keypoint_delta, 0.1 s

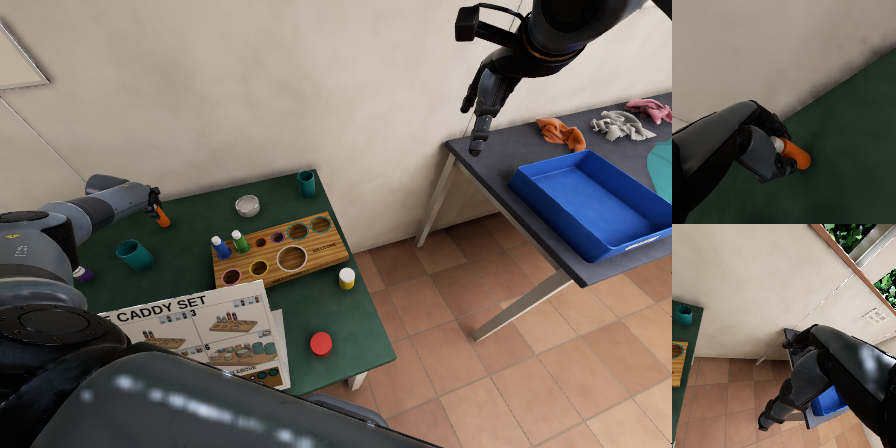R 220 234 382, 0 100 0, 28 0 96, 96, tips 17 -13 122, 29 106 123, 6 107 125, -18 107 121. L -589 660 569, 0 100 -1, 41 -1 -91, 25, tips 17 -26 123, 25 -67 124, 6 -67 124, -13 -41 59. Base. Head 16 52. Camera 731, 0 79 62, 100 0 0

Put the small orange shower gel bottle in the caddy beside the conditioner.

R500500499500500501500499501t500500500 L499486499494501514506500487t500490497i499505499m500506498r500499499 B500500500
